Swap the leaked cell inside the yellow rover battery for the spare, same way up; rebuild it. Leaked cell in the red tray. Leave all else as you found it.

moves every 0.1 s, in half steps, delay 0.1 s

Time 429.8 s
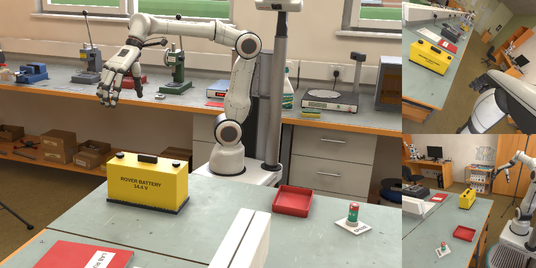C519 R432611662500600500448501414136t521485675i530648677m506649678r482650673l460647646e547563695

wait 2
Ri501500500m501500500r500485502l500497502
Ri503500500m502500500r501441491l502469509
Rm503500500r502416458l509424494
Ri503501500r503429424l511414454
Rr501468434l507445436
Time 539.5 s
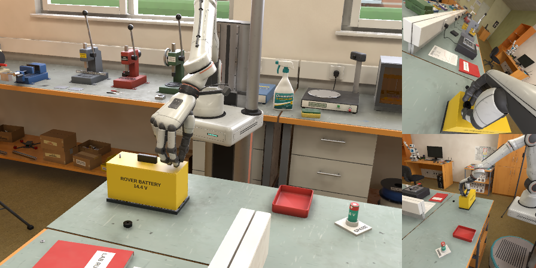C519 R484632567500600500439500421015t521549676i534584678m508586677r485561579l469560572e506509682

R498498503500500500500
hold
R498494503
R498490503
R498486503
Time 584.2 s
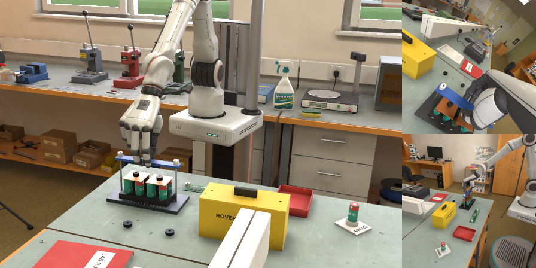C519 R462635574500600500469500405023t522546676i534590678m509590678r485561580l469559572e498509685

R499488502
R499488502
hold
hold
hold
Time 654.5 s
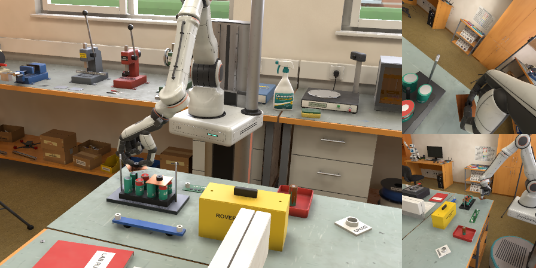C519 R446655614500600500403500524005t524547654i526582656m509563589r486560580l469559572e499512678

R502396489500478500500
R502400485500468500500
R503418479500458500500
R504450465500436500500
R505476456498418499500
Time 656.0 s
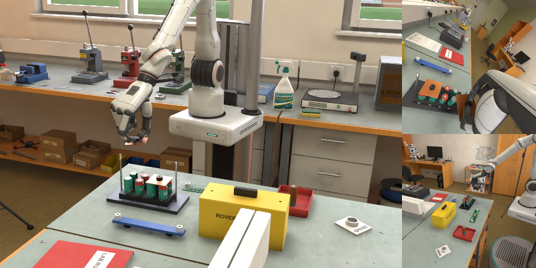C519 R449630595500600500442500418005t524547654i526582656m509563589r486560580l469559572e503506700

R501500491498480499500
R501500491498480499500
R501498491500478500500
R502498489500476500500
R503498488498476499500
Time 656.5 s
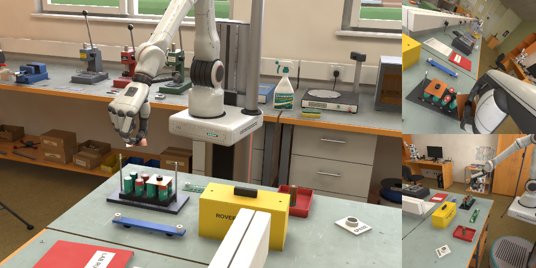C519 R449630592500600500460500408005t524547654i526582656m509563589r486560580l469559572e501506697

R503498488498476499500
R503496488498474499500
R503498488498474499500
R501498487497476501500
R503498488498476499500
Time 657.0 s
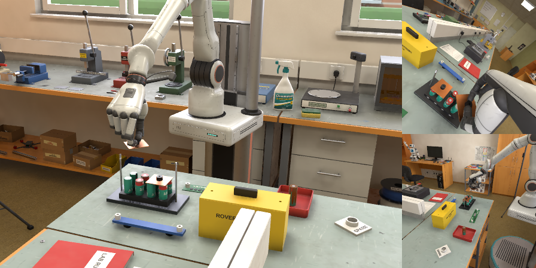C519 R450630588500600499483499402005t524547654i526582656m509563589r486560580l469559572e497507693

R502498480498460499500
R503498472497442501500
R504500465497432501500
R505508464498430499500
R503520467498438499500
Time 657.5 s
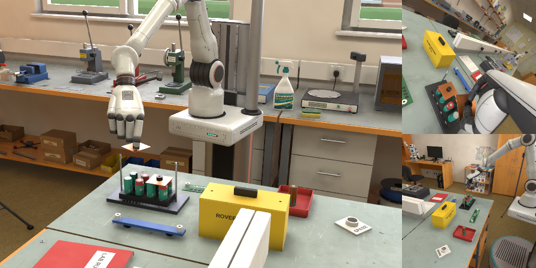C519 R451630580500600497531498405005t524547654i526582656m509563589r486560580l469559572e487513680

R502538478498458499500
R502552492499478497500
R502554501
R501548503
R501536503
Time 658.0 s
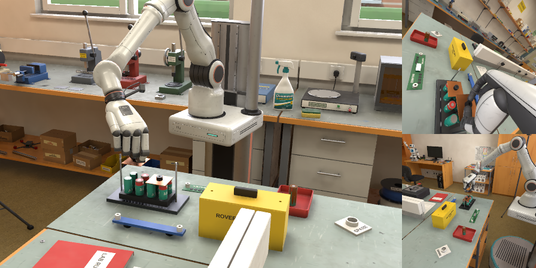C519 R452642576501600497556497417005t524547654i526582656m509563589r486560580l469559572e479520670

R501524503
R501514503499500502500
R501506503
hold
hold
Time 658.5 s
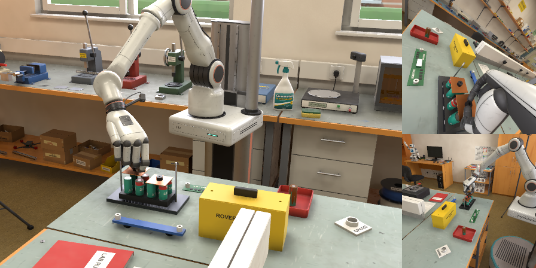C519 R452647576501600497556497417005t524547654i526582656m509563589r486560580l469559572e478521668

R500498500
hold
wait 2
R501498503
R502498504502496501500
R502500504
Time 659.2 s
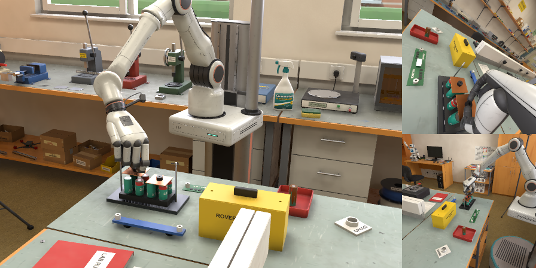C519 R452647576501600497557497418005t524547654i526582656m509563589r486560580l469559572e478522668

R501504503502498501500
R501508503
R499508502
R499508502
R501508503
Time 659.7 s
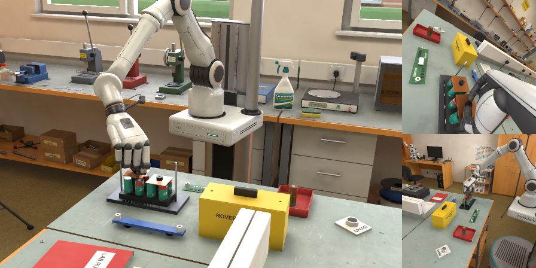C519 R452650576500600498558498418005t524547654i526582656m509563589r486560580l469559572e477523667

R501508503
R501506503
R499506502
R501506503
R501506503
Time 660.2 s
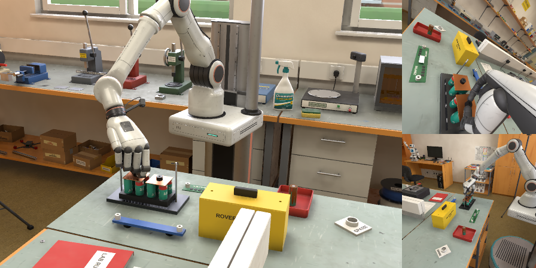C519 R452652576500600498558498418005t524547654i526582656m509563589r486560580l469559572e476523666

hold
hold
R501498503
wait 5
Rt500503499i500497498
Rt500501500i500499500
Rt500499500i500501500
Rt500498500i500502500
Rt500498500i500502500
Rt500497500i500503500
Rt500493500i499510500m500499506r500500504l501498504
Rt500495500i498511500m500498510r500498505l500498504
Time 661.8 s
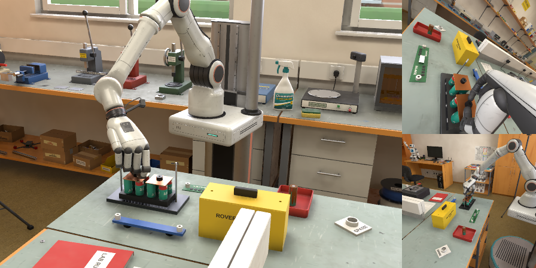C519 R452652576500600498558498418010t524543654i526586656m509563589r486560580l469559572e476523666

Rt500498500i498510500m500498511r501496507l501497508
Ri499506500m500500509r500498508l500499505
R500496500m500500506l500500505
R500494500i499501501r499501505l500500502
R501488503i500497501m500500502r500500503l501500502
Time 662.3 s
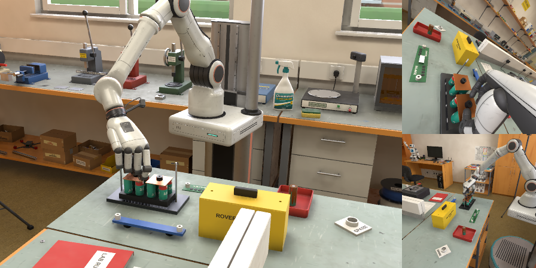C519 R452652576500600498558498418019t524540654i524598656m509561604r486557591l469557581e476523666

R501480503i500496500l501500502
R501474503i501496500r500500501l501500502
R500472500r500500501
R499478502l500499501
R501488503
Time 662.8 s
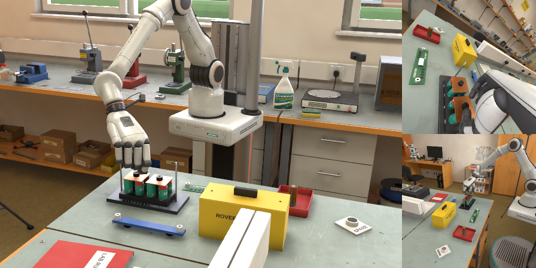C519 R452647576500600498558498418016t524540654i525594657m509562605r486557594l470556584e478521668

hold
hold
Rl501500500
R499490502
R499476502
R500460500
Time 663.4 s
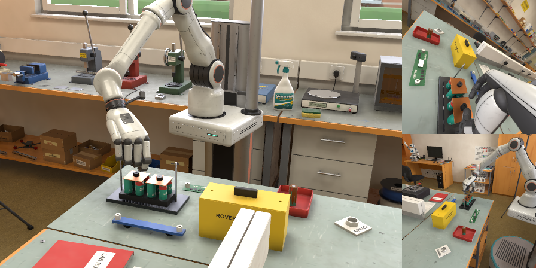C519 R452644576500600498558498418016t524540654i525594657m509562605r486557594l470556584e479520669

R502444501
R501436503
R501436503
R499448502
R500460500
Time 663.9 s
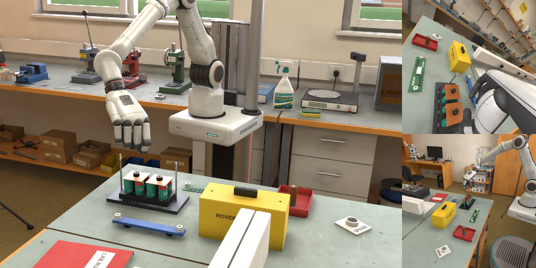C519 R452628576500600498558498418016t524540654i525594657m509562605r486557594l470556584e483516675

R502472501
R501480503
R501488503
hold
hold
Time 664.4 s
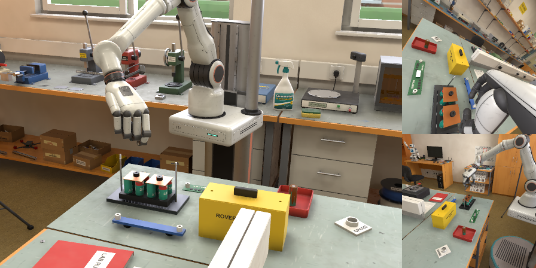C519 R452624576500600498558499418016t524540654i525594657m509562605r486557594l470556584e484515676

hold
Rt500496506i499506508m499500506
Rt500482518i497523519m498507532
Rt500461522i505542521m497540562
Rt499455514i508543510m499575562
Rt498466503i508523501m502571537
Ri506512498m503550510
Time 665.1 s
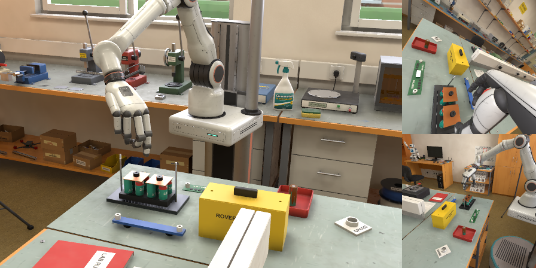C519 R452624576500600498558499418110t524497677i529641679m506616675r486557594l470556584e484515676

Rt498492498m502521500
hold
hold
Rt500499500
hold
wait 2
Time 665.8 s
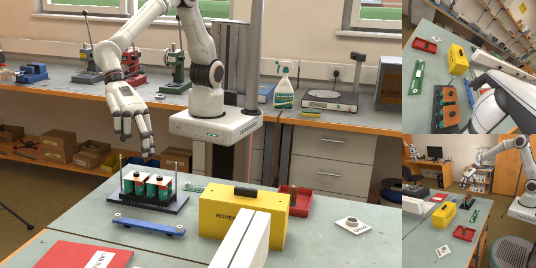C519 R452624576500600498558499418136t521484675i534648677m509649678r486557594l470556584e484515676

hold
R505498484500510500500t500508502i500498501m500497500
R512498465500522500500t500513502i500492501m500492500
R521500445500532500500t500516501i500488500m500488500
R525502431500540500500t500512500i500489500m500488500
R528502421499546502500t500510499i500490499m500488500
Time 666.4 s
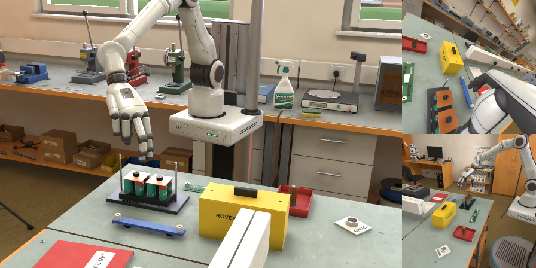C519 R454625567500600500542499409117t522499677i534637678m509639678r486557594l470556584e486516673

R529500420497548501500t500511500i500488500m500488500
R529498424497544501500t500514500i500488500m500488500
R525500431496540502500t500514500i500487500m500488500
R523500434496536502500t500511500i500488500m500488500
R521498441496534502500t500509500i500488500m500488500
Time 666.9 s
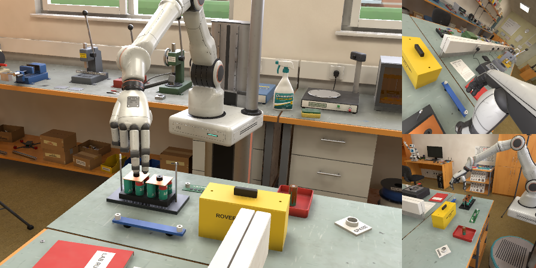C519 R461626546501600501501501400080t521518677i534618678m509620678r486557594l470556584e491519665

R520498442496532502500t500508500i500488500m500488500
R521506445497530501500t500508500i500488500m500488500
R520522447499530502500t500509500i500488500m500488500
R516544458498524503500t500509500i500495500m500490500
R509566477496514502500t500507500i500495500m500495500
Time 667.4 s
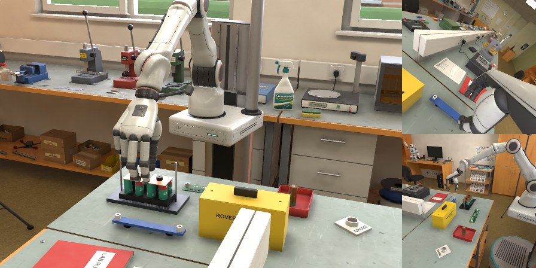C519 R466630531500600501472501404048t521531677i534599678m509600678r486557594l470556584e495526655

R501576494t500503500m500497500
R499576502t500499500i500499500m500499500
R501568503t500504499i500498499m500497499r500500498l500500499
R501556503t500501500i500499500m500499500r500501500l500500501
R501542503t500505499i500497499m500498499r500500499l500500499
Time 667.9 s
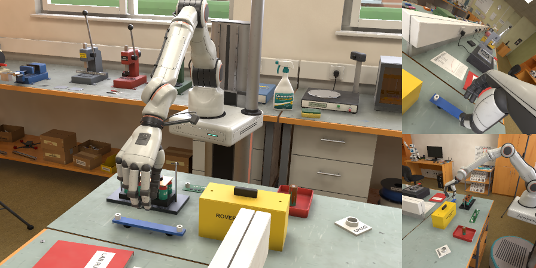C519 R467649528500600500469500405037t522537676i534596677m509595677r486557593l470556584e494532648

R500528504t500507498i500496499m500497499r500500496l501500496
R500518504t500499500i500501500m500501500r500500501l501500500
R499510502m500502501r500500502l500500502
R499506502500500500500i500503501l500500503
hold
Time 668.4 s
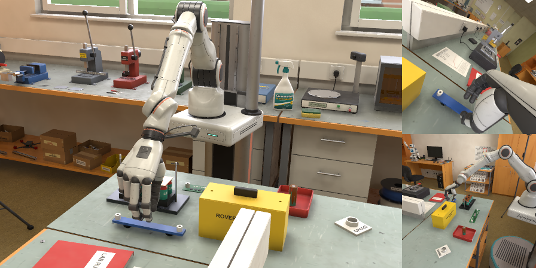C519 R467656529500600500469500405036t521538676i534596678m509595677r486557594l470556584e493534646

hold
hold
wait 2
R498512503
R498526503500498500500
R498532503
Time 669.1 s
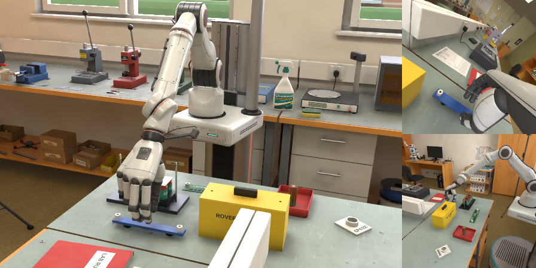C519 R466658529500600500469500405038t521537676i534596678m509596678r486557594l470556585e493536645

R499526502
R499518502
R501512503
R501508503
R499504502
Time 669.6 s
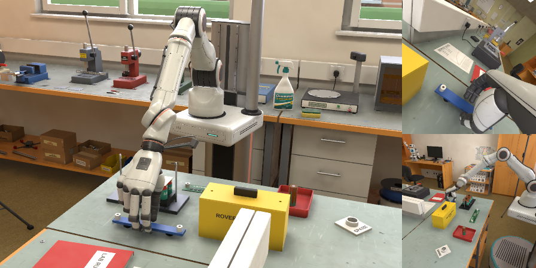C519 R467664529500600500469500405038t521537676i534596678m509596678r486557594l470556585e492538642

hold
R498498503
hold
hold
Rt500502500i500498500m500498500
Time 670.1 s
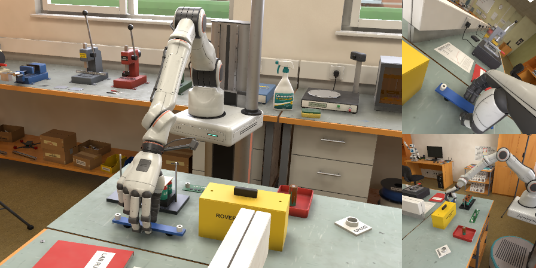C519 R466665529500600500469500405038t521537676i534596678m509596678r486557594l470556585e492538642

Rt500504500i500496500m500495500
Rt500504500i500496500
Rt500504500i500496500m500495500
Rt500503500i500496500m500495500
Rt500503500i500496500m500495500
Rt500499500i500495500m500500499
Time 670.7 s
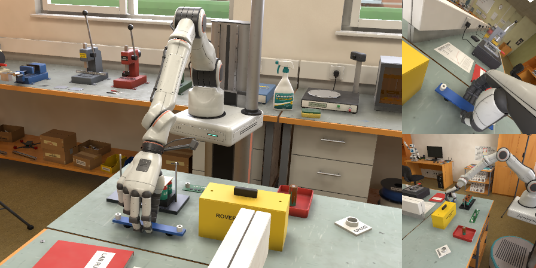C519 R466665529500600500469500405026t522542676i534590678m509589678r486557594l470556585e492538642

Ri500501500m500499500
Rt500507498i499498499m500496498r500500498l500500499
Rt501515496i499495498m500493498r500500496l501500496
Rt501519495i499491497m499491496r500500496
Rr500500496l501501496
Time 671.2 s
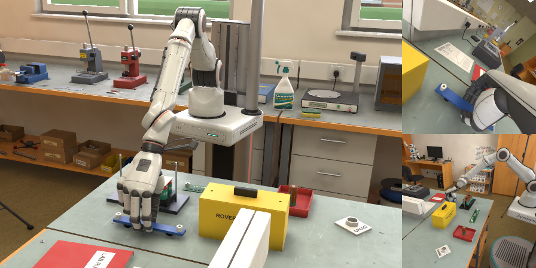C519 R466665529500600500469500405023t522543676i533588678m509588678r486557591l470556582e492538642

Rr500500496l501501496
R501494503m500491497r500500496
R501490503r500501496l500501497
R499484502r500501496l500501497
R499480502
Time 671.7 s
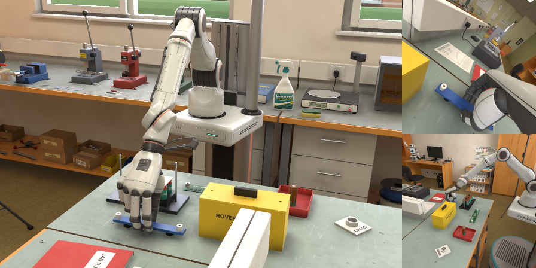C519 R466664529500600500469500405023t522543676i534588677m509587678r486557585l470557577e492538643

R499474502r499501496l500501497
R501472503
R501480503
Rr500502498l500501498
hold
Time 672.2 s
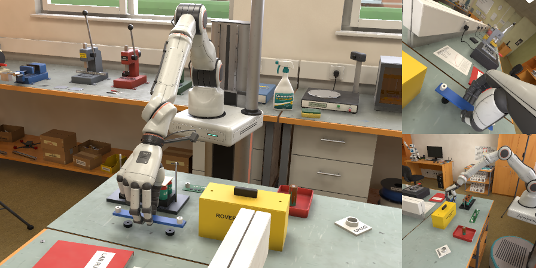C519 R466659529500600500469500405023t522543676i534588677m509587678r486558581l469559573e493535645

R499498502
R499496502r499502499
R499486506
R498474511
R497460517
R497448521
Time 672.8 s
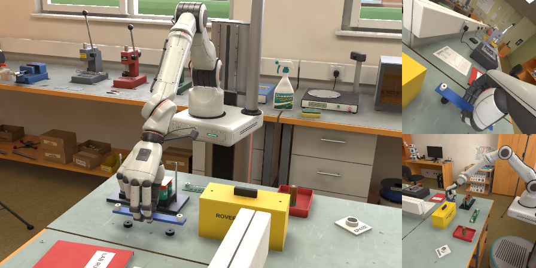C519 R466656530499600500469500405023t522543676i534588677m509587678r485561579l469560572e493532647

R495434527
R495424532
R495414536
R495414544
R493424554
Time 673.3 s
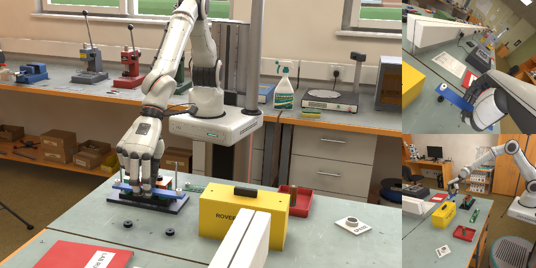C519 R465636538499600499469499405023t522543676i534588677m509587678r485561579l469560572e495521661

R493440563
R489462577503498499500
R488484586
R488498586
R490500580
